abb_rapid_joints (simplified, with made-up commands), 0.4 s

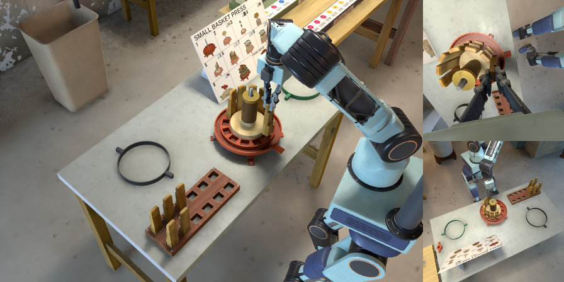R joints -42 44 -79 121 51 61 38, 406 -125 228, 0 0 -100, -98 20 0, 11. Torso joints 408. Base. Camera 77 817 1176, 33 -56 -76, -87 -50 -1
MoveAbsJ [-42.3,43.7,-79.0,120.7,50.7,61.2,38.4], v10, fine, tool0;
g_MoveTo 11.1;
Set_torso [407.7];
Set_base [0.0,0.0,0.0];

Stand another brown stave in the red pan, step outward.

MoveAbsJ [-40.1,45.9,-75.4,121.8,54.4,58.9,35.7], v80, fine, tool0;
g_MoveTo 0.3;
Set_torso [408.7];
